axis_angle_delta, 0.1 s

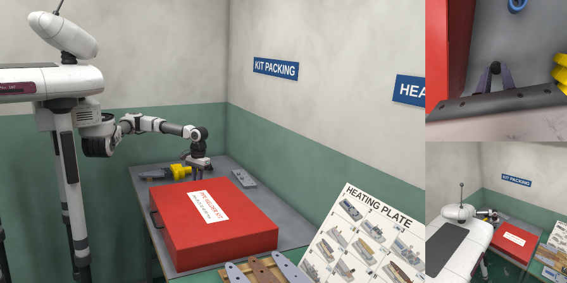R 649 -32 43, -7 -3 -100, -34 94 0, 22. Base. Camera -6 -1250 676, 49 82 -30, 86 -51 1

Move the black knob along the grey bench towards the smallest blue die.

position: 0.0 0.0 -0.3; gripper: 0.0
base: 0.0 0.0 0.0
